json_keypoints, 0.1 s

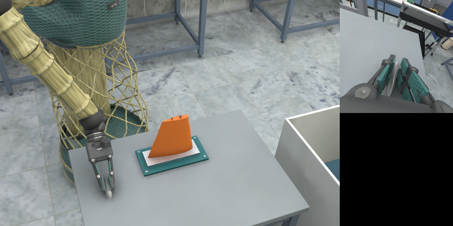R 724 -533 33, 71 -41 -57, -49 -87 0, 17. Camera 1422 -1007 1104, -49 55 -68, 74 67 0
{"arm": {"points": [638.9, -484.5, 101.7, 733.3, -517.2, 32.7, 715.0, -549.4, 32.8]}}

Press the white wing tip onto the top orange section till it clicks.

{"arm": {"points": [638.2, -483.1, 102.3, 728.5, -523.1, 33.3, 718.6, -540.5, 33.4]}}
